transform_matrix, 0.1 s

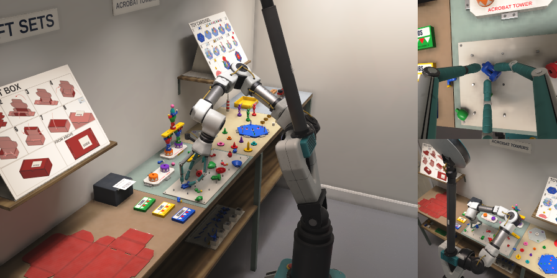R 534 100 40, 37 15 -92, -54 -77 -34, 28, tips 0 -20 199, 18 10 199, -18 10 199. Camera -228 1682 1002, 35 -84 -40, -92 -39 0
matrix: 0.757 -0.541 0.368 0.534 -0.622 -0.768 0.151 0.100 0.201 -0.343 -0.918 0.040; gripper: 0.028; thumb: 0.000 -0.020 0.199; index: 0.018 0.010 0.199; middle: -0.018 0.010 0.199

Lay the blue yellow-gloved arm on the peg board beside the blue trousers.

matrix: 0.779 -0.552 0.296 0.528 -0.598 -0.797 0.087 0.118 0.188 -0.245 -0.951 0.056; thumb: 0.000 -0.020 0.200; index: 0.017 0.010 0.200; middle: -0.018 0.011 0.200
